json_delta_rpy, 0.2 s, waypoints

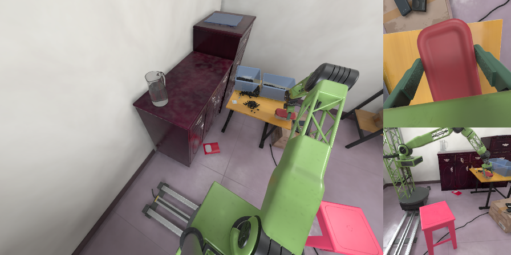R 1115 -69 583, 22 -33 -92, -96 -26 -13, 91. Base. Camera 1 235 1448, 48 32 -81, 55 -84 0

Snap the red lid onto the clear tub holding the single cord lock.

{"arm": {"position": {"x": 0.0, "y": 0.1, "z": 5.5}, "rotation": {"roll": 0.0, "pitch": -0.1, "yaw": 0.0}, "grip": 0.83}, "base": {"forward": 0.0, "left": 0.1, "turn_left": 0.0}}
